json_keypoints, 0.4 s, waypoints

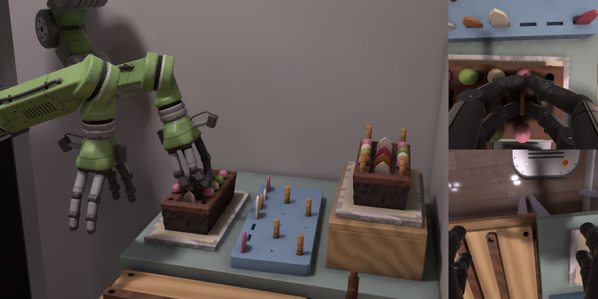R 337 -153 117, 0 0 -100, 0 100 0, 126, tips 18 -74 147, 18 74 147, -18 74 147, -18 -74 147. L 448 51 112, 35 3 -94, 8 -100 0, 0, tips 18 9 146, 18 -7 146, -18 -10 147, -18 8 147. Base. Camera 919 -1035 587, -34 89 -32, 93 36 0
{"right": {"points": [337.6, -153.4, 236.7, 337.4, -226.5, 116.7, 337.4, -80.4, 116.7], "thumb": [18.4, -73.8, 146.7], "index": [18.4, 73.6, 146.7], "middle": [-18.4, 73.6, 146.7], "ring": [-18.4, -73.6, 146.7]}, "left": {"points": [406.7, 47.4, 224.1, 448.9, 40.6, 111.6, 447.3, 60.6, 111.6], "thumb": [18.4, 9.1, 145.6], "index": [18.4, -6.5, 145.6], "middle": [-18.4, -10.0, 146.5], "ring": [-18.4, 8.1, 146.7]}, "base": [0.0, 0.0, 0.000]}

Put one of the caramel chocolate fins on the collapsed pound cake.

{"right": {"points": [337.6, -153.5, 236.7, 337.4, -226.5, 116.7, 337.4, -80.4, 116.8]}, "left": {"points": [406.9, 47.3, 223.7, 449.6, 34.4, 111.2, 447.1, 66.7, 111.2], "thumb": [18.4, 14.1, 146.8], "index": [18.4, -14.4, 146.8], "middle": [-18.4, -15.0, 146.5], "ring": [-18.4, 15.1, 146.7]}, "base": [0.2, 0.0, 0.000]}
